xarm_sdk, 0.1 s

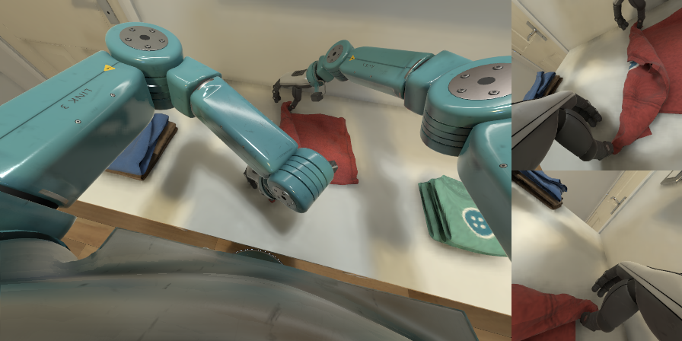R 685 18 30, 6 11 -99, 44 89 13, 41, tips 15 19 124, 21 75 125, 4 75 125. L 347 26 31, -9 -11 -99, -61 -78 14, 41, tips 15 -19 125, 21 -75 125, 4 -74 125. Base. Head 12 62. Camera 179 13 453, 46 10 -88, 21 -98 0
right.set_servo_cartesian([684.8, 18.3, 30.2, 172.6, 0.1, 153.7])
right.set_gripper_position(364)
right.move_thumb(15.2, 18.8, 124.2)
right.move_index(20.9, 74.8, 125.0)
right.move_middle(4.1, 75.0, 124.9)
left.set_servo_cartesian([347.2, 26.1, 30.8, 172.2, 0.1, -38.0])
left.set_gripper_position(361)
left.move_thumb(15.3, -18.7, 124.6)
left.move_index(21.4, -74.8, 125.4)
left.move_middle(3.9, -74.2, 125.5)
base.move(0.0, 0.0, 0.0)
head.move(12.0, 62.0)

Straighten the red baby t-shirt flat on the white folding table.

right.set_servo_cartesian([684.5, 18.4, 29.1, 172.7, 0.1, 153.7])
right.set_gripper_position(361)
right.move_thumb(15.1, 19.2, 124.1)
right.move_index(21.0, 75.4, 125.5)
right.move_middle(4.3, 75.0, 125.0)
left.set_servo_cartesian([347.0, 27.2, 30.0, 172.3, 0.1, -38.0])
left.set_gripper_position(363)
left.move_thumb(15.4, -18.8, 124.6)
left.move_index(21.0, -75.5, 125.5)
left.move_middle(3.8, -75.0, 125.5)
base.move(0.0, -0.1, 0.0)
